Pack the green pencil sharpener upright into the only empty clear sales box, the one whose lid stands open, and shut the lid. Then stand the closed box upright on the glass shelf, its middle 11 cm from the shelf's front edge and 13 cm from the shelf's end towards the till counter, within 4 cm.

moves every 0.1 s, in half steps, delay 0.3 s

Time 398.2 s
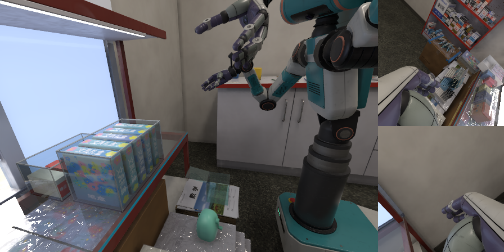C520 R524531492430555455453512587093t515490622i521603619m504605623r487605619l472601598e620561519 L513489339415544471452459578093t515510622i521397619m504395623r487394619l472399598e584439311

hold
Lm500501500
Li498500500m500515501r500508502l500502501
Li496500500m500539494r500536501l501519507
Li495500500m501558477r501558485l504543503
Lm502553465r503562465l509561482
Lm502531470r504541461l509550468
Li499500500m501512483r503518471l507528470
Lm501503493r501503488l503508483
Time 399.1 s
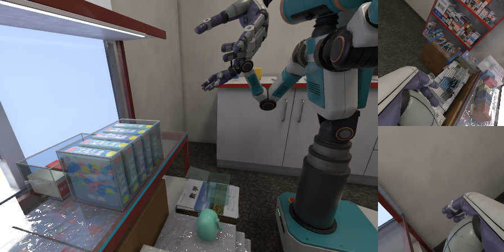C520 R524531492430555455453512587093t515490622i521603619m504605623r487605619l472601598e620561519 L513489339415544471452459578071t515510622i517397619m505451605r488451609l475440603e584439311

Lr500501495
Rt500498500i500502499 Lr500501497
Rt500491498i500510495m500506497r500503499 Ll501500498
Rt498482493i500518489m500515491r500509495l499506496
Rt500478487i500522483m500523484r500518489l499511492
Rt501481485i500515487m500522483r500524482l498517485 Lr500500499
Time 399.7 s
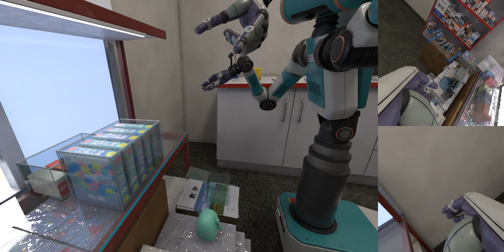C520 R524531492430555455453512587093t515489622i521604619m504605623r487605619l472601598e620561519 L513489339415544471452459578065t515510622i516397619m506463587r491468580l481467572e584439311

Rt500490490i500510490m500513488r500515488l498516484
Rt501496495i500505495
Rt500498497r500504495
Rl499503495
R503508493500496500500r500503497 L498502498504498501500t500496500i500503501
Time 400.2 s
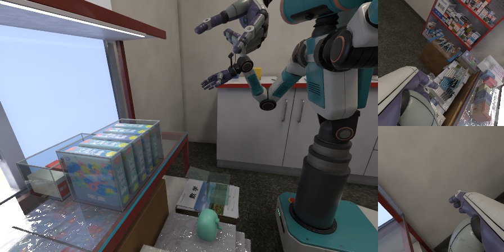C520 R524531492430555455453512587093t515464607i521628601m504631604r487629603l469620583e620561519 L513489339415544471452459578065t515510622i516397619m507463587r491469579l482467570e584439311

R506524485502490500500 L495508497509496505500t500492500i500506502e502500500
R510544472504482501500 L491518495515494508500t500490500i499509503e506496501
R514564459506472501500 L485524496524490510500t500498500i500501500e503506493
R518580450506466501500 L483530495530486511500t500490501i500509502m500501498r500501498l501500499
R518586446506464501500 L481534493530486511500t500499500i500501500m499500500r500500499l500500501
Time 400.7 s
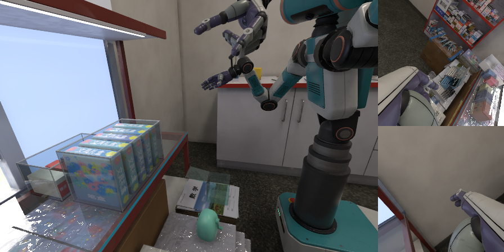C520 R524535490433556452448511585093t515463605i521630599m504632603r487633599l468624576e626563518 L512491338415544472452454575058t515505622i516401620m507463587r491469579l482467570e585439310

R519584444506464501500 L483536493530486511500t500496500i500505501l500500501
R517586444506464501500 L483536493530484511500t500497500i500505501m500500501l500500501
R517586444506464501500e534486513 L483536493532482511500t501484500i501518502m501501497r500501496l501501497
R517586444508464501500 L483538493532482509500t501472497i501529500m501502496l502501496
R517586444508464501500 L485538494530482509500t500503499i500495499m500500501r500500501l501500501
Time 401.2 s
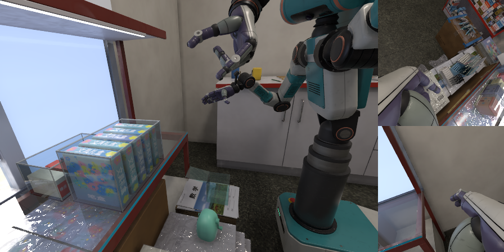C520 R530557475451559436424506564093t515463605i521630599m504632603r487633599l468624576e643564517 L507500337414542472450431552048t515498622i515407621m506464586r491469578l481468570e582448304

R517586444506464499500 L485540494530480509500t499509500i499488499r500499502e490556473
R517586444506464499500 L487538496528480508500t499518501i499480499l500499502e488560474
R517586444508464501500 L489538496527480506500t500508500l500499501e492552479
R517586444508462501500 L491530495523484504500
R515586443508462501500 L493522497515490504500
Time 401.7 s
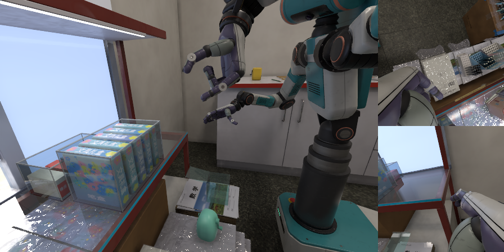C520 R536582459475564427406502534093t515463605i521630599m504632603r487633599l468624576e644561521 L503511335415543468450416520038t515491622i515413622m506464586r491469578l482468570e580462297

R515582445506464501500 L496512499509494503500
R516578447506466499500
R511564458506472499500
R507544468504482501500
R503524483504490501500
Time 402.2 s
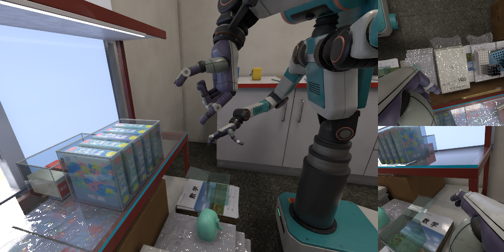C520 R541606443500569427400500500093t515463605i521630599m504632603r487633599l468624576e632560522 L501517334418545466452412501045t515496622i515408622m506464587r491468578l482468570e580469295

R503508493
hold
hold
hold
hold
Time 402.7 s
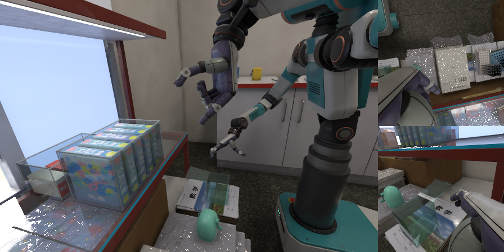C520 R543614437508571430401500488093t515463605i521630599m504632603r487633599l468624576e627561521 L501517334417545466452412501045t515496622i515408622m506464587r491468578l482468570e580469295

hold
L500502500502498500500
L498510500508494501500
L494522501515488504500
L490536500523482504500e496546488
L488548502529476505500e495566485
L488558502535470504500e497578484
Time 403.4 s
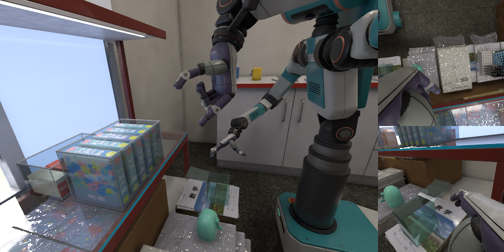C520 R543614437508571430401500488093t515463605i521630599m504632603r487633599l468624576e627561521 L500520334419546465453412493045t515497622i515408622m506464587r491468578l482468570e579471294

L488566504541464503500
L491578506547458500500
L493588507549454500500
L495596509550450498500e516618499
L500602512552446494500e521608507
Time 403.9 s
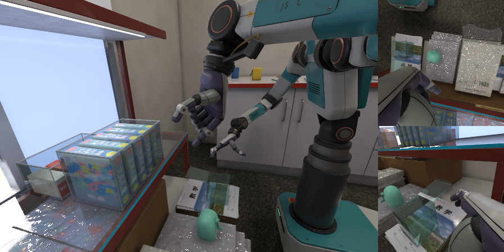C520 R543614437508571430401500488093t515463605i521630599m504632603r487633599l468624576e627561521 L497537334429558459465421450045t515497622i515408622m506464587r491468578l482468570e579492291

L507606517551442490500e527610514
R500500500 L511610520551440488500e532612521
L516608524550440486500e539608528
L523604527548442484500e544602533
L525598528544446483500e545592537
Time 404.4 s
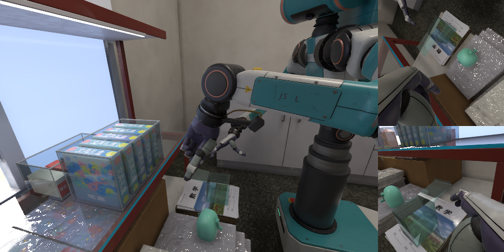C520 R543614437508571430401500488093t515463605i521630599m504632603r487633599l468624576e627561521 L499567338457582462501458409045t515497622i515408622m506464587r491468578l482468570e585523293

L527592528539450479500e543580540
L529582528533454480500e541568540
L529572528530460483500e538558536
L525560526524466486500e534548533
L520546521518472487500e527536528
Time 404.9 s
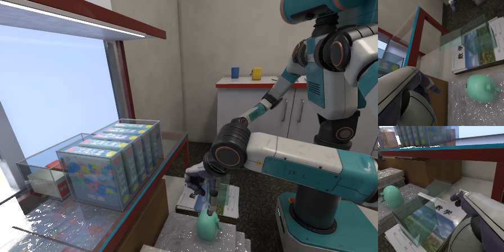C520 R543614437508571430401500488093t515463605i521630599m504632603r487633599l468624576e627560521 L507594347488598485544492411045t515497622i515408622m506464587r491468578l482468570e596547304

L515530516515480491500
L510518509507488495500
L505508503502496498500
hold
hold
